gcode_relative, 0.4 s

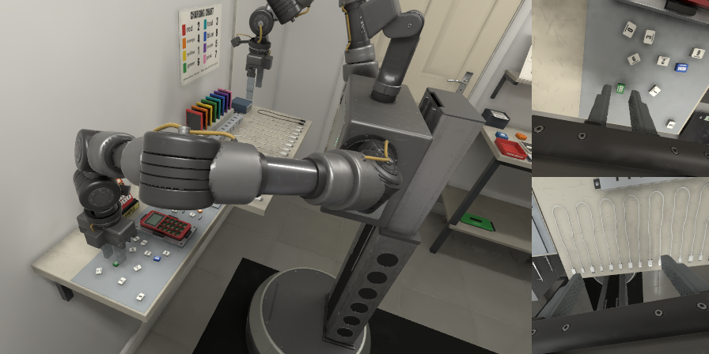R 422 -178 277, 0 0 -100, 0 -100 0, 110. L 579 405 34, 0 0 -100, -99 11 0, 26. Base. Camera 208 790 645, 10 -80 -59, -97 -22 14

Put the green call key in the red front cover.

T2 G91 G1 X-0.1 Y0.4 Z-3.3 A-0.3 B0.2 C0.2 S20.5
